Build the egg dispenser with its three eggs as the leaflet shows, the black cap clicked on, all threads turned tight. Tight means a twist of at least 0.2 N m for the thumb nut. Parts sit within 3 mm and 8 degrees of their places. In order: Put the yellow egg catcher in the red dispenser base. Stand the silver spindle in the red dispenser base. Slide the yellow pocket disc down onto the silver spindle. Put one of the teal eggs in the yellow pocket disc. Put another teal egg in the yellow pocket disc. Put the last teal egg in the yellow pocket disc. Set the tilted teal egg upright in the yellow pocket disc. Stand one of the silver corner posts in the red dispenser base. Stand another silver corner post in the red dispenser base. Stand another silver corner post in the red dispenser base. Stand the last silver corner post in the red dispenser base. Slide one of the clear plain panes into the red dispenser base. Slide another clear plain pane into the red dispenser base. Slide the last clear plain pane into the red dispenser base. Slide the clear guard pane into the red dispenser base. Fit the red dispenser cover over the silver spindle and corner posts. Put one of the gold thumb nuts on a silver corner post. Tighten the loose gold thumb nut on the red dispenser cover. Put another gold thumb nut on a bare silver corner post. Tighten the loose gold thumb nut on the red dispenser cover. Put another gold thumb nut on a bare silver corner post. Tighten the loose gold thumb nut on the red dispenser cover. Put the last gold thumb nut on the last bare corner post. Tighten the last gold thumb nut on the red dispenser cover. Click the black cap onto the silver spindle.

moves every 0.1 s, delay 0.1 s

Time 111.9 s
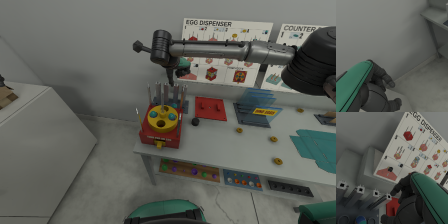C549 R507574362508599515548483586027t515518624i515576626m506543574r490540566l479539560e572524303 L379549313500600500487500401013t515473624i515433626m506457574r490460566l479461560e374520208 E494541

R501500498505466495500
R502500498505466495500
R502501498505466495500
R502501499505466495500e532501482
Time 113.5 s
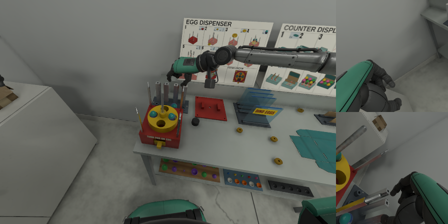C549 R508578361482591537405474516027t515518624i515576626m506543574r490540566l479539560e603523287 L379549313500600500487500401013t515473624i515433626m506457574r490460566l479461560e374520208 E494541

R501531500503479497500
R500535500502487499500
R500537500
R500537500e496515502
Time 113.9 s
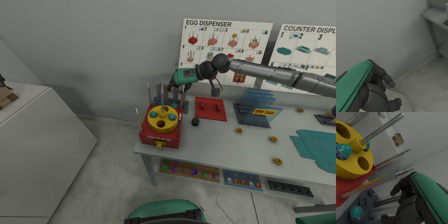C549 R509591361476590535403477491027t515518624i515576626m506543574r490540566l479539560e601537289 L379549313500600500487500401013t515473624i515433626m506457574r490460566l479461560e374520208 E494541

R500533499
R500526499
R500516500
R500507500
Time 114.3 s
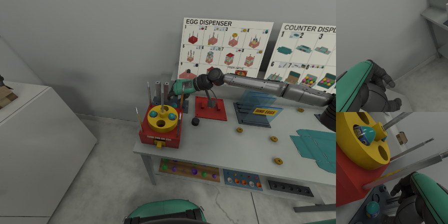C549 R509604360476590535403477491027t515518624i515576626m506543574r490540566l479539560e599542290 L379549313500600500487500401013t515473624i515433626m506457574r490460566l479461560e374520208 E494541

hold
hold
R501506499501499499500
R501512498
R501517498
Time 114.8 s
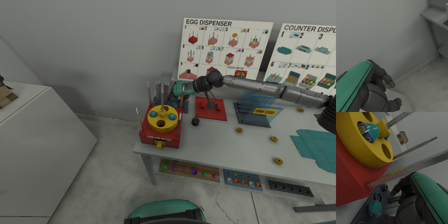C549 R509605361476590535403478491027t515518624i515576626m506543574r490540566l479539560e599544290 L379549313500600500487500401013t515473624i515433626m506457574r490460566l479461560e374520208 E494541

R501517499
R501516499
R500512500
R500507500
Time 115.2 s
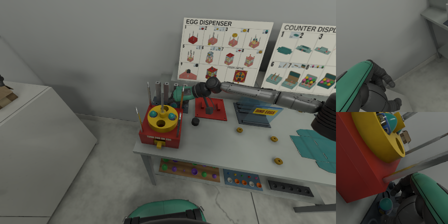C549 R509613360476590536403478490027t515518624i515576626m506543574r490540566l479539560e598548289 L379549313500600500487500401013t515473624i515433626m506457574r490460566l479461560e374520208 E494541

hold
hold
Rt500504500i500497500
Rt500506500i500494500
hold
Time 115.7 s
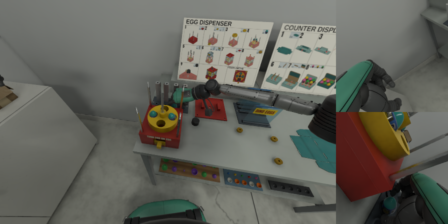C549 R509615360476590536403478490026t515518624i515575626m506543574r490540566l479539560e598549289 L379549313500600500487500401013t515473624i515433626m506457574r490460566l479461560e374520208 E494541

Rt500505500i500494500
Rt500504500i500494500
Rt500504500i500494500
Rt500500499i500498500
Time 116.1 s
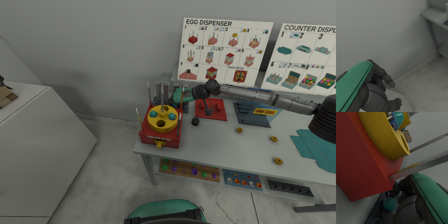C549 R509614360476590536403478490016t515525625i515568626m506543574r490540566l479539560e598549289 L379549313500600500487500401013t515473624i515433626m506457574r490460566l479461560e374520208 E494541

Rt501504499i501494499m500500499r500500499l500500499
Rt501509498i502490497m500500497r500500497l500500497
Ri501491497l501500497
Rt501510498i501491497m500500497r500500497
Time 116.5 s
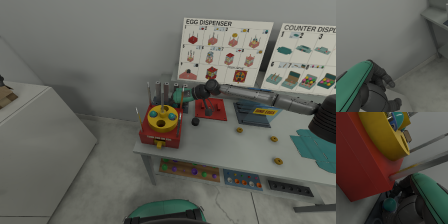C549 R509614360476590536403478490015t515525624i516566626m506543573r490540565l479539558e598549289 L379549313500600500487500401013t515473624i515433626m506457574r490460566l479461560e374520208 E494541

Rm500500497r500500497l501501498
Ri501492498m500500497l501500498
Rm500500497r500500497l500500498
Rm500500497r500500497l500500498
